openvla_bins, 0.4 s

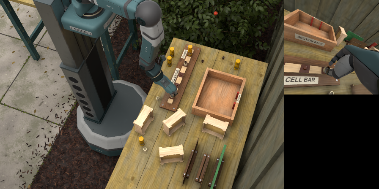R 149 -10 1820, 21 37 90, 64 65 -41, 5, tips 15 32 124, 15 62 125, 7 44 65. Camera 1662, -8 -48 -87

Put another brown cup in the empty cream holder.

117 128 126 128 130 131 21 128 127 128 128 128 128 128 127 132
